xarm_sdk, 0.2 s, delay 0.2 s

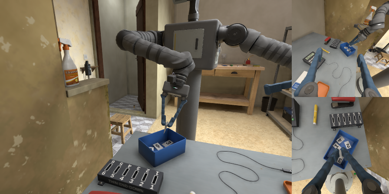R 549 83 126, 45 -4 -89, 22 -96 15, 6. L 514 413 279, 41 -84 -36, -89 -45 1, 124. Camera 1058 305 394, -81 -51 -28, -53 85 -1
right.set_servo_cartesian([548.7, 82.7, 126.2, 170.3, -24.9, 16.8])
right.set_gripper_position(43)
left.set_servo_cartesian([514.0, 413.2, 278.7, 177.7, -69.0, -61.3])
left.set_gripper_position(850)

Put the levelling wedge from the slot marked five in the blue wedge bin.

right.set_servo_cartesian([564.0, 77.4, 124.1, 170.3, -24.8, 16.8])
right.set_gripper_position(0)
